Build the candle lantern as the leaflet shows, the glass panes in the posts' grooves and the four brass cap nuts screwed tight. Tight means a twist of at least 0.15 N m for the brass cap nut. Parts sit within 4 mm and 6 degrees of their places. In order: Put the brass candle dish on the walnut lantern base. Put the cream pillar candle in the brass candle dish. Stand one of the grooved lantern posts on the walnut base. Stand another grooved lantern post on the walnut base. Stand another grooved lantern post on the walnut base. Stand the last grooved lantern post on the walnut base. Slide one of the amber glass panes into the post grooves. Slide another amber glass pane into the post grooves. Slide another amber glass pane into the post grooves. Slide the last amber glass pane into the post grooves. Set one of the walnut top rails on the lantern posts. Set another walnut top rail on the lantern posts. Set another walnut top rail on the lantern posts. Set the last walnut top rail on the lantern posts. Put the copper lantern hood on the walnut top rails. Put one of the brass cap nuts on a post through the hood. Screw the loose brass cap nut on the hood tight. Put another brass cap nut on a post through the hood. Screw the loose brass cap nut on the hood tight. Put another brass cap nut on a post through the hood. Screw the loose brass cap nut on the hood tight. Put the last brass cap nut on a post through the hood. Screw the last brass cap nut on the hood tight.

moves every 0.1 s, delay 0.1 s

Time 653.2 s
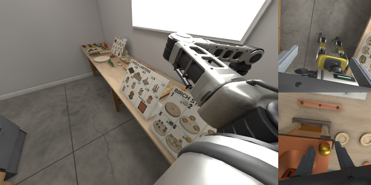C540 R604587343500600500418500558043e533524337 L430494263500600500582500557110e410473203 E465540

R500493500
R500480500
R500467500
R500457500
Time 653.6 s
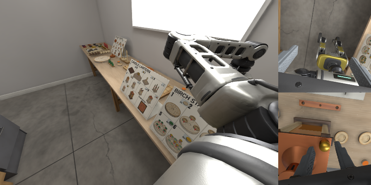C540 R604579343500600500418500558043e533520336 L430494263500600500582500557110e410473203 E465540

R499454500
R499457500
R500469500
R501485499
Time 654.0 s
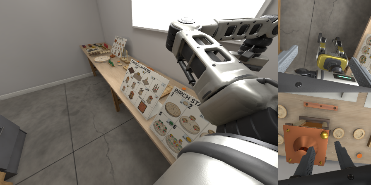C540 R604561343500600500418500558043e533513335 L430494263500600500582500557110e410473203 E465540

hold
R500501500
hold
hold
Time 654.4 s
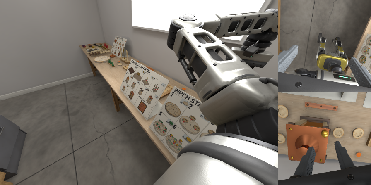C540 R604560343500600500418500558043e533513335 L430494263500600500582500557110e410473203 E465540

hold
B497500500
B492500500
B485500500
B479500500
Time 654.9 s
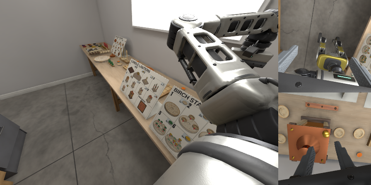C540 R604560343500600500418500558043e533513334 L430494263500600500582500557110e410473203 E465540

B473500500
B468500500
B462500500
B457500501
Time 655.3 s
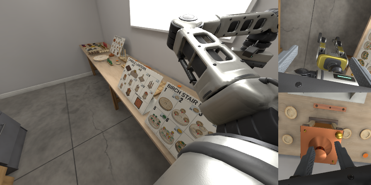C540 R604560343500600500418500558043e533513334 L430494263500600500582500557110e410473203 E465540

B452500501
B448500500
B444500500
B440500500
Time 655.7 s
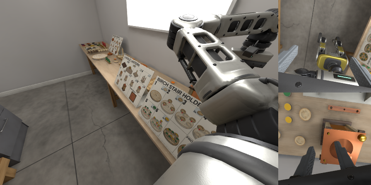C540 R604560343500600500418500558043e533513334 L430494263500600500582500557110e410473203 E465540

B436500501
B433500501
B431500500
B429500500
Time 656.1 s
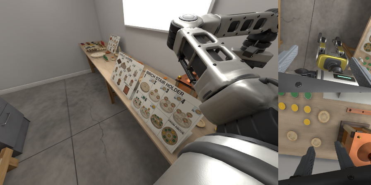C540 R604560343500600500418500558043e533513335 L430494263500600500582500557110e410473203 E465540

B428500501
B427500501
B426500500
B426500500
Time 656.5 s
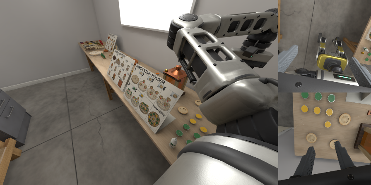C540 R604560343500600500418500558043e533513335 L430494263500600500582500557110e410473203 E465540

B427500501
B428500501
B429500500
B431500500
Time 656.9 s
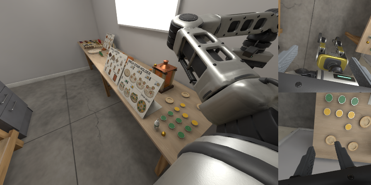C540 R604560343500600500418500558043e533513335 L430494263500600500582500557110e410473203 E465540

B434500500
B437500501
B440500501
B444500500
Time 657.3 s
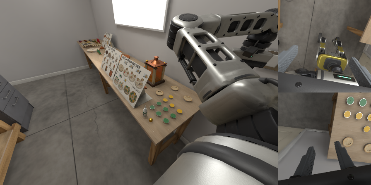C540 R604560343500600500418500558043e533513335 L430494263500600500582500557110e410473203 E465540

B448500500
B453500500
B458500500
B463500500
